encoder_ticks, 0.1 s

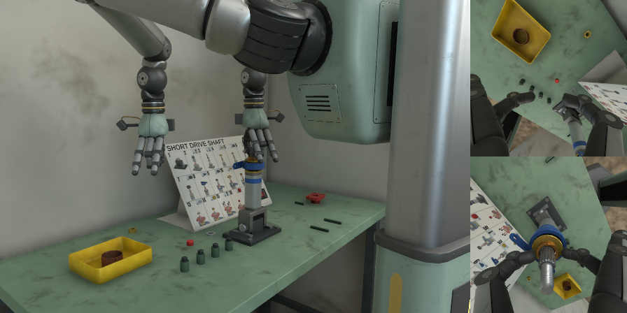R joints 116 10 -115 109 -63 18 20, 448 -10 243, -1 -1 -100, -98 22 1, 38, tips 0 -29 129, 23 99 132, 0 27 131, -23 99 132. L joints 121 47 -130 112 -67 14 -65, 493 281 233, -1 -1 -100, 81 -59 0, 39, tips 0 30 129, 23 -103 129, 0 -28 131, -23 -103 129. Torso joints 751. Base. Camera -437 635 423, 83 -54 -16, -55 -84 0
3368,2160,736,3289,1332,2256,2280,38,0,-29,129,23,99,132,0,27,131,-23,99,132,3424,2579,574,3323,1281,2204,1307,39,0,30,129,23,-103,129,0,-28,131,-23,-103,129,751,0,0,2048

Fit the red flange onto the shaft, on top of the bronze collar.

3376,2163,742,3290,1327,2266,2279,41,0,-31,129,23,102,129,0,29,130,-23,102,130,3424,2579,574,3324,1281,2204,1307,40,0,29,129,23,-102,130,0,-28,131,-23,-102,129,751,0,0,2048
